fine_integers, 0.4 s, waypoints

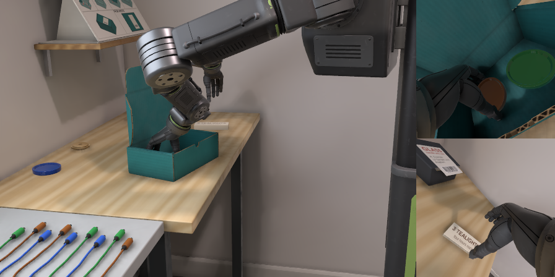R 592 -393 894, 0 0 -100, 36 -93 0, 75, tips 12 -5 104, 17 83 106, 3 83 106, -11 84 102, -23 83 88. L 519 37 797, 0 0 -100, -100 8 0, 71, tips 12 5 105, 18 -79 106, 4 -79 105, -10 -75 102, -23 -77 91. Base. Camera -136 1104 1221, 43 -86 -28, -90 -44 -3
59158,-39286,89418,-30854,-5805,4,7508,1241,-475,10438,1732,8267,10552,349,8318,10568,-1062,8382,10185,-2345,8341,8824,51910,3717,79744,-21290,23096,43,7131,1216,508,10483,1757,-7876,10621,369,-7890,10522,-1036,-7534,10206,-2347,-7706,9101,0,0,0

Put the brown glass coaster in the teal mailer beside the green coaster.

59160,-39282,89413,-30860,-5806,8,7512,1216,-473,10456,1729,8272,10550,350,8336,10567,-1065,8405,10181,-2350,8345,8846,51906,3719,79665,-21286,23092,22,6672,1216,413,10532,1753,-7834,10624,367,-7845,10533,-1036,-7559,10207,-2350,-7704,9142,-6,-9,-3
